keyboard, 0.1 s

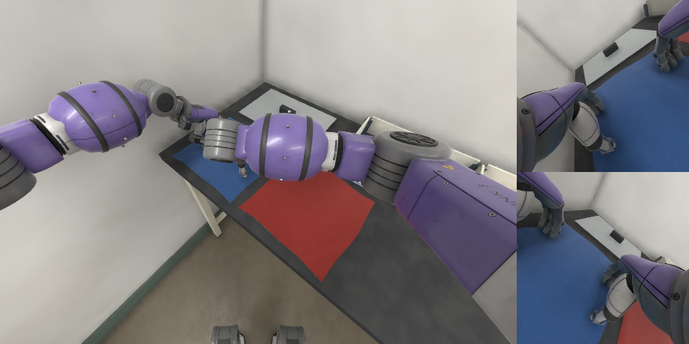R -20 454 352, 0 100 0, 53 0 85, 59, tips 14 10 125, 21 84 126, 4 83 125, -13 84 122. L -150 454 464, 1 100 1, -62 1 -78, 60, tips 15 -9 124, 21 -84 125, 4 -84 125, -12 -84 122. Base. Head 0 54. Camera 469, 0 81 58, 100 0 0

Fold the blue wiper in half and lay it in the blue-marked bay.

R> x6 thumb 0 5 0 index 0 -5 1 middle 0 -6 -1 ring 0 -6 0 L> x9 thumb 0 -8 0 index 0 6 0 middle 0 6 0 ring 0 6 0
